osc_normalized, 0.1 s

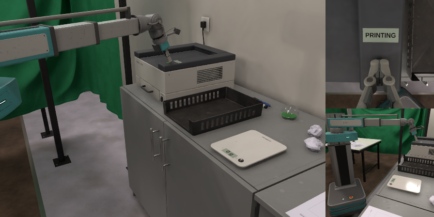R 473 772 221, 27 30 -91, 73 -68 -1, 0. Camera 865 -553 571, -29 87 -40, 95 30 -4

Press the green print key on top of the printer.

[-0.002, -0.005, 0.036, 0.083, -0.081, 0.000, 0.99]
